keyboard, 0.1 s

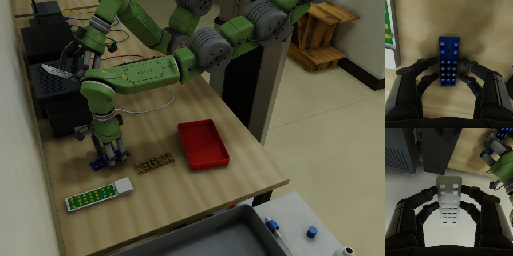R -319 564 847, -48 75 -46, 69 0 -72, 39, tips 19 -26 145, 18 28 146, -18 28 146, -18 -27 145. L -211 759 719, 0 100 0, -61 0 79, 46, tips 18 31 147, 18 -31 146, -18 -30 146, -18 30 147. Base. Camera 1555, 3 66 75, 100 -4 0

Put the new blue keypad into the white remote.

R> x15 L> x8 thumb 0 -4 0 index 0 4 0 middle 0 5 0 ring 0 -4 0
